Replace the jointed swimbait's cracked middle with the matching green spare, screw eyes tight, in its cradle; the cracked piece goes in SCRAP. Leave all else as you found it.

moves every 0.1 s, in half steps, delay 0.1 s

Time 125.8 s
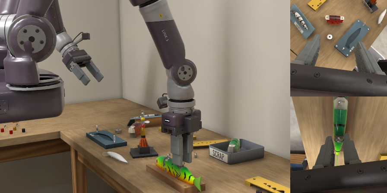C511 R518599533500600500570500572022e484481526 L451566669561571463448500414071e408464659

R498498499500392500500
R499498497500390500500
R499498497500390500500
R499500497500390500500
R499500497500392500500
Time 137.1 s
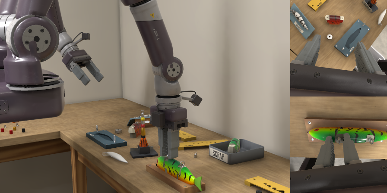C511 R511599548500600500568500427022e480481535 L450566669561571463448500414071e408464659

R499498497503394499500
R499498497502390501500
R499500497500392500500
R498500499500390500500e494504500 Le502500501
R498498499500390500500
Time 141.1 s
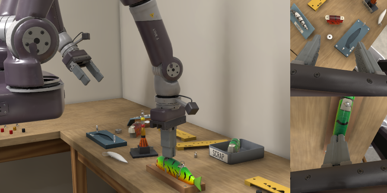C511 R511599548500600500428500431002e480481535 L451566669561571463448500414071e408464659

R499498497500610500500
R498498499500610500500
R498498499500610500500
R499500497500608500500
R499500497502608501500
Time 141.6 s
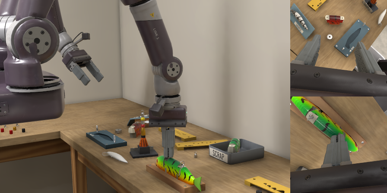C511 R511599548500600500404500528002e480480535 L451566669561571463448500414071e408464659

R499498497502608501500e495504496 Le499500502
R499498497500610500500
R499498497500610500500
R498498499500610500500
R498498499500610500500
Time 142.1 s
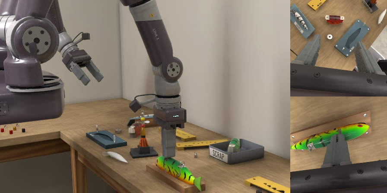C511 R510599548500600500476500597002e479481535 L450566669561571463448500414071e408464659

R501498498501608498500
R501500498501608498500
R499500497500608500500
R499498497500610500500
R499498497500610500500
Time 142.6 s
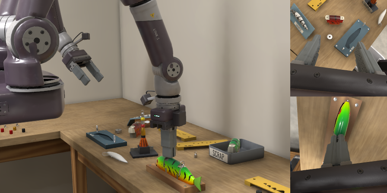C511 R511599548500600500572500569002e480481535 L450566669561571463448500414071e408464659

R497498497500608500500
R497498497501608498500
R499498497501610498500
R499498497500610500500
R499498497500610500500
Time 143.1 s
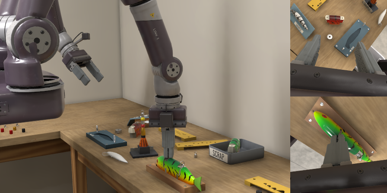C511 R511599548500600500596500472002e480480535 L450566669561571463448500414071e408464659

R498498499500610500500e494504498 Le499500502
R498498499500584500500
R499498497500540500500
hold
hold
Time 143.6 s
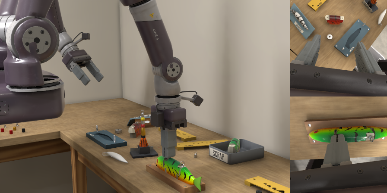C511 R511599548500600500556500417002e479481535 L450566669561571464448500414071e408464659

R499500497500500500520
hold
hold
hold
R499498497500492500500
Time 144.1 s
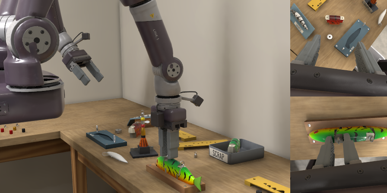C511 R511599548500600500556500417022e479481535 L450566669561571463448500414071e408464659

R499498497500452500500
R498498499500412500500
R498498499502396501500
R499498497502390501500
R499500497501390498500
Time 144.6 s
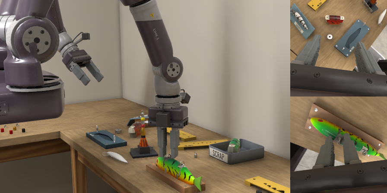C511 R510599548500600500595500468022e480481535 L450566669561571463448500414071e408464659

R499500497501390498500
R499498497500392500500
R499498497500392500500
R499498497500390500500
R499498497500392500500
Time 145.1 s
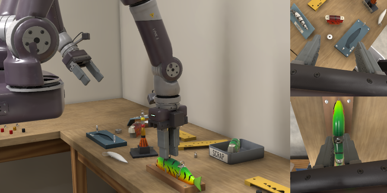C511 R510599548501600500574499567022e480480535 L450566669561571463448500414071e408464659

R499500497500392500500
R499500497500390500500e496506499 Le499500502
R499498497500388500500
R499498497500392500500
R499498497500390500500
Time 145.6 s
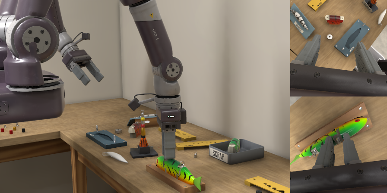C511 R511599548500600500480500598022e479481535 L450566669561571463448500414071e408464659

R499498497500390500500
R499498497500392500500
R499500497500392500500
R498500499500392500500
R498498499500392500500
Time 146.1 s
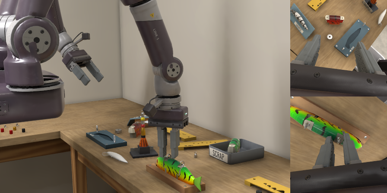C511 R511599548500600500405500531022e480481535 L450566669561571463448500414071e408464659

R499498497500392500500
R499498497501390498500
R499498497501390498500
R499498497500390500500
R499500497500392500500e496504499 Le499500502
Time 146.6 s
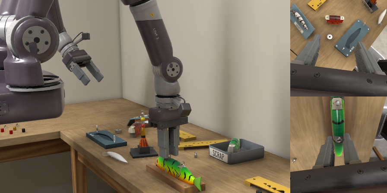C511 R511599548500600500425500434022e480480535 L450566669561571463448500414071e408464659

R499500497500390500500
R499498497500392500500
R499498497500398500500
R499498497501438498500
R501498498503480499500
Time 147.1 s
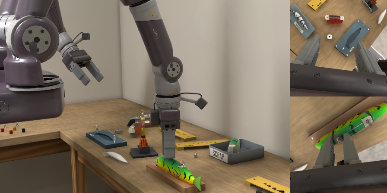C511 R510599548500600500515500401022e479481535 L451566669561571463448500414071e408464659

R499500497502496501500
R499500497500500500478
hold
hold
hold
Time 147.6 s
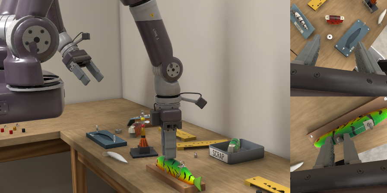C511 R511599548500600500517500401022e480481535 L451566669561571463448500414071e408464659

hold
hold
R499498497500508500500
R499498497500546500500
R498498499500588500500
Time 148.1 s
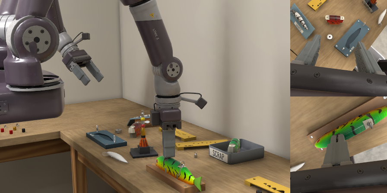C511 R511599548500600500509500400002e480481535 L451566669561571463448500414071e408464659

R498498499500604500500
R499498497500608500500
R499500497500608500500
R499500497500610500500
R499498497500610500500
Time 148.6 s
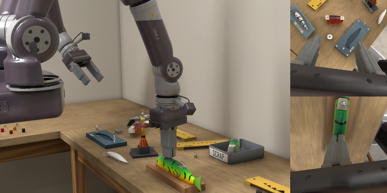C511 R511599548500600500421500438002e480480535 L450566669561571463448500414071e408464659

R499498497500610500500e494504498 Le499500502
R499498497500608500500
R498498499500608500500
R498498499501608498500
R501498498501610498500
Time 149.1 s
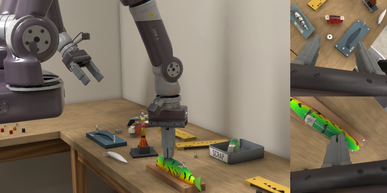C511 R510599548500600500407500538002e479481535 L450566669561571463448500414071e408464659

R499498497502608501500
R499500497502608501500
R499500497500610500500
R499498497500610500500
R499498497500610500500
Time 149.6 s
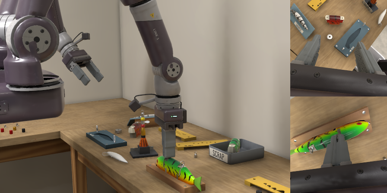C511 R511599548500600500486500599002e480481535 L450566669561571463448500414071e408464659

R499498497500610500500
R499498497501608498500
R499498497501608498500
R498498499500610500500
R498500499500610500500
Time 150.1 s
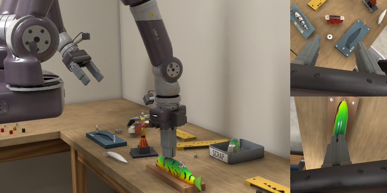C511 R510599548500600500579500561002e480480535 L450566669561571463448500414071e408464659

R499500497500608500500e494504498 Le499500502
R499498497500608500500
R499498497501610498500
R499498497501608498500
R499498497500608500500
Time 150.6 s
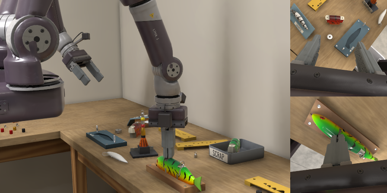C511 R510599548500600500593500462002e479481535 L451566669561571464448500414071e408464660

R499500497500602500500
R499500497500564500500
R499498497500522500500
hold
hold
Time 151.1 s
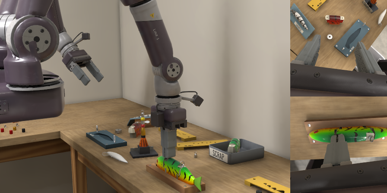C511 R511599548500600500556500417002e480481535 L451566669561571463448500414071e408464660

R499498497500500500520
hold
hold
hold
R498500499500474500500
R498500499500430500500
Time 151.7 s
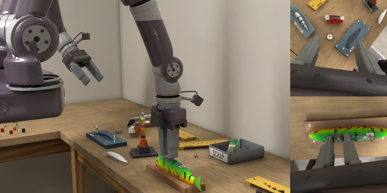C511 R511599548500600500556500417022e480481535 L450566669561571463448500414071e408464660

R499498497500400500500
R499498497502392501500
R499498497502392501500
R499498497500392500500
R501498498500392500500
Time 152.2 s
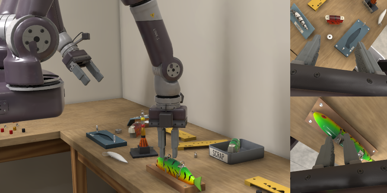C511 R510599548500600500599500489022e480481535 L450566669561571463448500414071e408464660

R499500497500392500500
R499500497500390500500
R499498497502390501500
R499498497502392501500e494502498 Le500500500
R499498497500390500500
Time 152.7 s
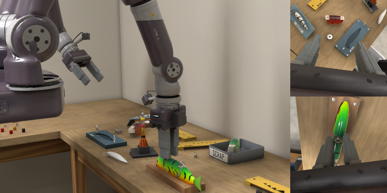C511 R511599548500600500560500580022e480480535 L450566669561571463448500414071e408464660

R498498499500390500500
R498500499500390500500
R499500497500392500500
R499498497500392500500
R499498497500392500500
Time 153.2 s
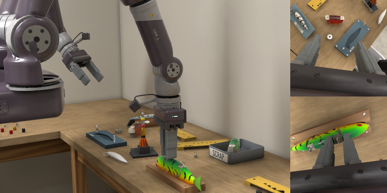C511 R511599548500600500450500587022e480480535 L451566669561571463448500414071e408464660

R499498497500390500500
R499498497500392500500
R499500497500392500500
R499500497500392500500e494504498 Le500498500
R499498497500390500500
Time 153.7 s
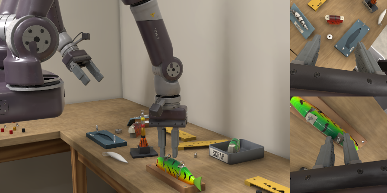C511 R511599548500600500401500511022e480480535 L450566669561571463448500414071e408464660

R499498497500392500500
R499498497500392500500
R499498497502392501500
R499500497502392501500
R499500497501392498500
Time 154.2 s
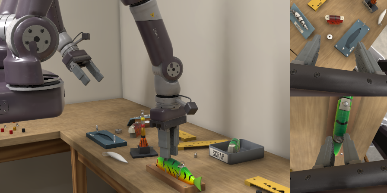C511 R510599548500600500441500419022e480481535 L450566669561571463448500414071e408464660

R500498500501390498500
R498498499500414500500
R499498497500460500500
hold
hold
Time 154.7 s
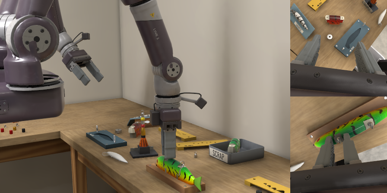C511 R511599548500600500517500402022e480480535 L450566669561571463448500414071e408464660

R499500497500502500478
hold
hold
hold
R499498497500522500500
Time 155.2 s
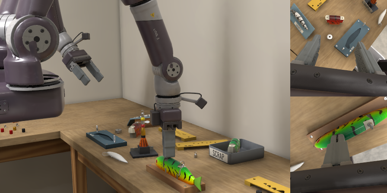C511 R511599548500600500517500401002e480480535 L451566669561571463448500414071e408464660

R499498497500564500500
R499498497500594500500
R498498499500602500500
R498498499500604500500
R499498497500602500500e494504498 Le500500500
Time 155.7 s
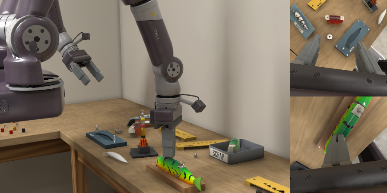C511 R511599548500600500456500410002e480480535 L451566669561571463448500414071e408464660

R499498497500602500500
R499498497501602498500
R499500497500602500500
R499498497500604500500
R499498497500604500500
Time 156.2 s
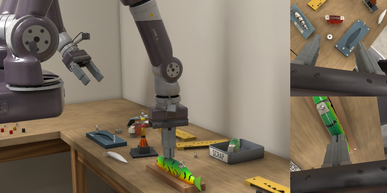C511 R511599548500600500401500487002e480481535 L450566669561571463448500414071e408464660

R500498500500602500500
R498498499500604500500
R499498497500602500500
R501498498500604500500
R501498498501602498500
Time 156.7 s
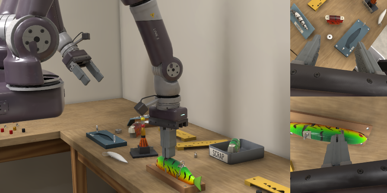C511 R510599548500600500434500575002e480480535 L450566669561571463448500414071e408464660

R501500498501578498500
R501500498501540498500
hold
hold
R499498497502500501526
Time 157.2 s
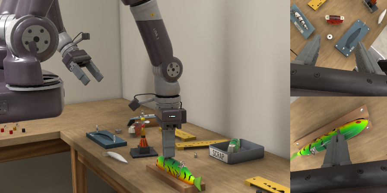C511 R510599548500600500484500599002e480480536 L450566669561571463448500414071e408464660

hold
R499500497
hold
R499496497
R499486497
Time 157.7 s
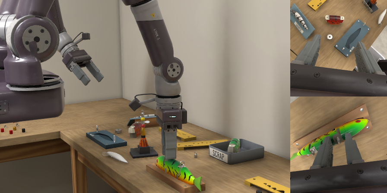C511 R511599548500600500485500599028e480480535 L451566669561571463448500414071e408464660

R499476497
R498462499
R498454499501500498503
R497462497502500494500
R499470497505500487512
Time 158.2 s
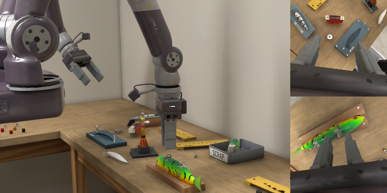C511 R511592548501600501484499599031e477475534 L451566669561571463448500414071e408464660

R501464498513500468500e444468478
R503448499519500452513e418460467
R501434498524500441500e411460464
R501428498525500437512e430458472 Le499498502
R501430498524500441500e461466484 Le500500500
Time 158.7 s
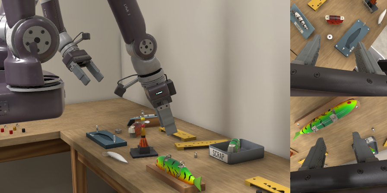C511 R511577548540590517482490598067e456463525 L450566669561571463448500414071e408464660

R503436499522500446500e481476493 Le501500498
R503454499515500463500e494490498
R501474498508500480500e500498500
R501488498e502500501
R501496498501500498503e502502501
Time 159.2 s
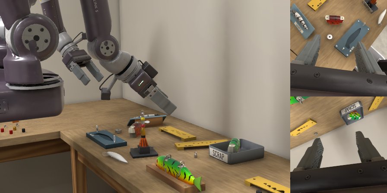C511 R511564548568567528477483596068e454459524 L451566669561571463448500414071e408464660

Re502502501
R499500497
hold
hold
hold
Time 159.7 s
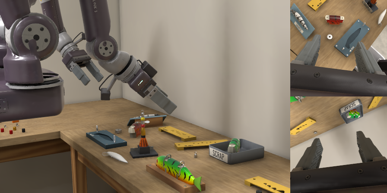C511 R511564548569567528477483596071e454459524 L450566669561571463448500414071e408464660

hold
hold
hold
hold
hold
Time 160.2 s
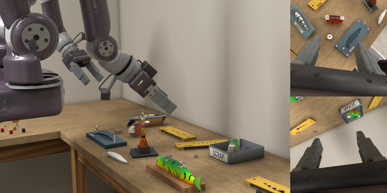C511 R511564548569567528477483596071e454459524 L450566669561571463448500414071e408464660

done
